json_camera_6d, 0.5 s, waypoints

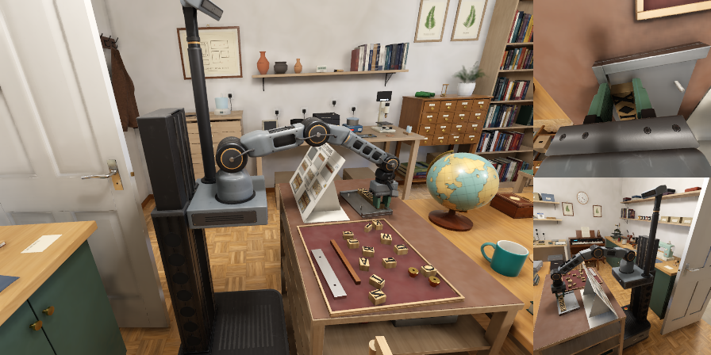R 492 112 1101, 4 93 37, -99 9 -13, 33. Base. Camera 574, -3 -93 -38
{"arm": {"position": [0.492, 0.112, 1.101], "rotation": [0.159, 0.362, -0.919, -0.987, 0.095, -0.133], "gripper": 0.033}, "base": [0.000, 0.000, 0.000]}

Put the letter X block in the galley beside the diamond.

{"arm": {"position": [0.492, 0.110, 1.098], "rotation": [0.159, 0.362, -0.919, -0.987, 0.094, -0.134], "gripper": 0.048}, "base": [0.000, 0.000, 0.000]}
